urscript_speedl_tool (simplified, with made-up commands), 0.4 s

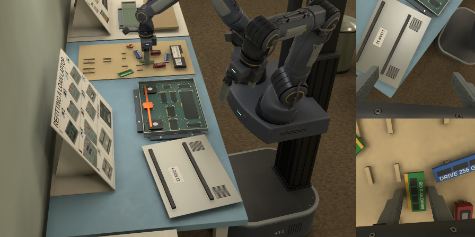R -129 1105 1897, 0 100 0, -11 0 99, 38. L 183 793 1188, -18 96 22, 78 0 63, 110. Base. Camera 1907, 1 60 80, 100 -1 0

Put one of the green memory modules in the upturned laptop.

right: speedl(in_tool([0.000, 0.000, 0.005, 0.00, 0.00, 0.00]), a=5)
right: rq_move(254)
left: speedl(in_tool([0.000, 0.000, 0.000, 0.00, 0.00, 0.00]), a=5)
left: rq_move(0)
set_base([0.000, 0.000, 0.000])
